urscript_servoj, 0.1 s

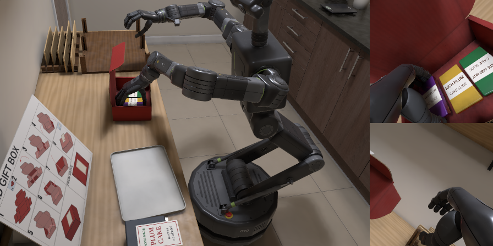R joints 117 85 -99 121 43 -17 53, 547 -287 217, 70 30 -64, 59 25 77, 50, tips 15 14 124, 21 79 125, 4 80 126, -13 80 121, -28 82 109. L joints 119 20 -111 99 68 -70 82, 559 41 39, 0 9 -100, -100 3 0, 85, tips 15 1 125, 21 -99 126, 5 -99 125, -13 -96 121, -28 -95 107. Torso joints 190. Base. Camera 558 1152 853, -16 -76 -63, -99 14 7
servoj([2.0411, 1.4844, -1.7239, 2.1203, 0.7497, -0.2926, 0.9211]) # right
rq_move(122) # right
set_thumb([0.015, 0.014, 0.124]) # right
set_index([0.021, 0.079, 0.125]) # right
set_middle([0.004, 0.080, 0.126]) # right
set_ring([-0.013, 0.080, 0.121]) # right
set_little([-0.028, 0.082, 0.109]) # right
servoj([2.0766, 0.3509, -1.9388, 1.7344, 1.1908, -1.2223, 1.4354]) # left
rq_move(28) # left
set_thumb([0.015, 0.001, 0.125]) # left
set_index([0.021, -0.099, 0.126]) # left
set_middle([0.005, -0.099, 0.125]) # left
set_ring([-0.013, -0.096, 0.121]) # left
set_little([-0.028, -0.095, 0.107]) # left
set_torso([0.190])
set_base([0.000, 0.000, 0.0000])

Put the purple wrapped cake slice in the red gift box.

servoj([2.0404, 1.4852, -1.7241, 2.1207, 0.7488, -0.2919, 0.9218]) # right
rq_move(121) # right
set_middle([0.004, 0.080, 0.125]) # right
set_ring([-0.013, 0.079, 0.121]) # right
servoj([2.0438, 0.3469, -1.9537, 1.7386, 1.1487, -1.2086, 1.4639]) # left
rq_move(68) # left
set_thumb([0.014, -0.013, 0.126]) # left
set_index([0.021, -0.092, 0.127]) # left
set_middle([0.005, -0.093, 0.125]) # left
set_ring([-0.012, -0.094, 0.121]) # left
set_base([0.000, 0.000, 0.0002])
